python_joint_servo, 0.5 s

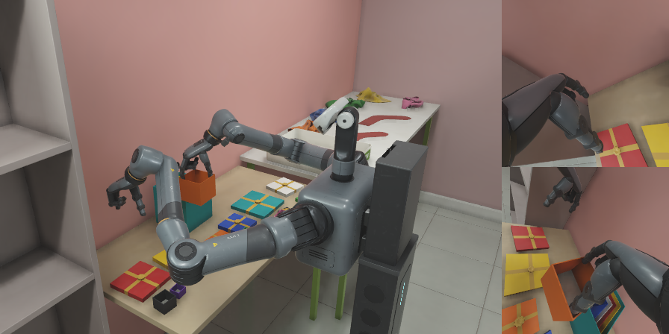R joints 72 40 -42 107 65 -84 33, 581 29 1017, 2 3 -100, 77 64 4, 58, tips 15 -8 123, 27 89 126, 6 44 75, -13 40 67. L joints 53 68 -31 106 57 -89 53, 640 301 993, 0 0 -100, -97 -23 0, 62, tips 14 14 121, 27 -85 126, 6 -44 75, -13 -40 67. Torso joints 518. Base. Camera -346 1114 1698, 49 -77 -42, -84 -54 1
right.servo_j([1.249, 0.692, -0.741, 1.871, 1.136, -1.459, 0.582])
right.gripper.move(0.058)
right.move_thumb(0.015, -0.008, 0.123)
right.move_index(0.027, 0.089, 0.126)
right.move_middle(0.006, 0.044, 0.075)
right.move_ring(-0.013, 0.040, 0.067)
left.servo_j([0.926, 1.183, -0.544, 1.851, 0.990, -1.554, 0.920])
left.gripper.move(0.062)
left.move_thumb(0.014, 0.014, 0.121)
left.move_index(0.027, -0.085, 0.126)
left.move_middle(0.006, -0.044, 0.075)
left.move_ring(-0.013, -0.040, 0.067)
torso.move(0.518)
base.move(0.000, 0.000, 0.000)

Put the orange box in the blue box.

right.servo_j([1.331, 0.670, -0.733, 1.475, 1.215, -1.359, 0.280])
right.gripper.move(0.077)
right.move_thumb(0.013, -0.022, 0.118)
right.move_index(0.029, 0.101, 0.124)
right.move_ring(-0.013, 0.040, 0.066)
left.servo_j([0.927, 1.183, -0.544, 1.850, 0.991, -1.555, 0.919])
left.gripper.move(0.063)
left.move_thumb(0.014, 0.014, 0.122)
left.move_index(0.027, -0.086, 0.126)
